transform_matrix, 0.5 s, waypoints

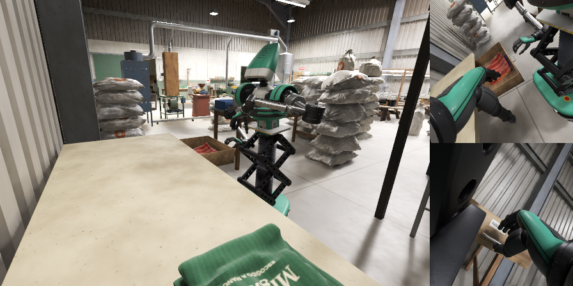R 208 -200 736, 89 0 -46, 46 0 89, 34, tips 15 22 125, 21 71 126, 4 71 125, -13 72 122, -28 74 109. L 334 137 962, -5 -2 -100, 1 100 -2, 96, tips 15 12 123, 21 -106 124, 4 -106 125, -13 -107 122, -28 -104 102. Base. Camera 1115 1187 1268, -47 -83 -29, -87 49 1
right matrix: 0.001 0.464 0.886 0.208 1.000 0.004 -0.003 -0.200 -0.004 0.886 -0.464 0.736; gripper: 0.034; thumb: 0.015 0.022 0.125; index: 0.021 0.071 0.126; middle: 0.004 0.071 0.125; ring: -0.013 0.072 0.122; little: -0.028 0.074 0.109
left matrix: -0.999 0.005 -0.051 0.334 0.007 1.000 -0.025 0.137 0.051 -0.025 -0.998 0.962; gripper: 0.096; thumb: 0.015 0.012 0.123; index: 0.021 -0.106 0.124; middle: 0.004 -0.106 0.125; ring: -0.013 -0.107 0.122; little: -0.028 -0.104 0.102
base: 0.000 0.000 0.000

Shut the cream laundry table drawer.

right matrix: 0.001 0.464 0.886 0.209 1.000 0.004 -0.003 -0.219 -0.005 0.886 -0.464 0.736; middle: 0.004 0.072 0.126
left matrix: -0.999 0.006 -0.051 0.334 0.007 1.000 -0.025 0.137 0.051 -0.025 -0.998 0.962; thumb: 0.015 0.013 0.124; index: 0.021 -0.106 0.125; little: -0.028 -0.105 0.103
base: 0.000 0.018 0.000
